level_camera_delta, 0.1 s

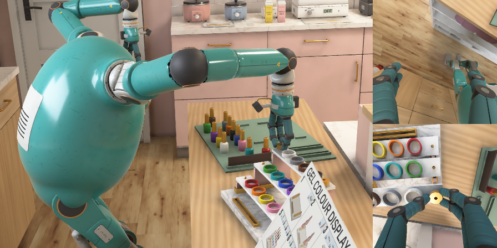R 241 601 1458, 0 100 0, -26 0 96, 16, tips 0 -17 145, 12 17 146, -12 16 146. L -229 532 2169, 0 100 0, 42 0 -91, 126, tips 0 75 145, 12 -74 147, -12 -74 147. Base. Camera 750, -1 34 94, 100 4 0

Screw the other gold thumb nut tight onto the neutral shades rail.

R499500500500559500485t500509497i500494498m500494498 L500500500 B500500500
